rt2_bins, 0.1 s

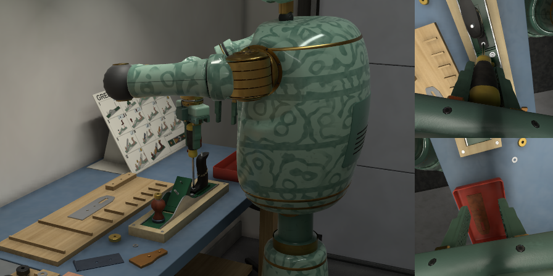R 338 -207 1092, 1 1 -100, 100 -1 1, 42. L 350 -2 1070, 0 -1 -100, -86 50 -1, 29. Base. Camera -441 1504 1616, 42 -86 -30, -90 -44 0

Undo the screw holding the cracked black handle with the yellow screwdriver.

0 128 128 128 128 128 128 157 127 128 128 128 128 171 211 128 128 128
